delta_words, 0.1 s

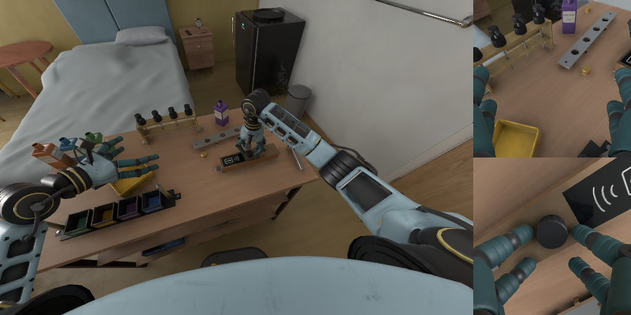R 57 514 401, 0 100 0, -97 0 23, 34, tips 19 -25 131, 19 25 130, -19 25 131, -19 -25 131. L -298 376 277, 36 44 82, 89 9 -44, 112, tips 19 66 131, 19 -66 131, -19 -66 131, -19 66 131. Base. Camera 568, 0 82 57, 100 0 0

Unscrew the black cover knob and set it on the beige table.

R left 1 ccw 2 close 13t500505500i500490500m500495500r500504500 B500500500
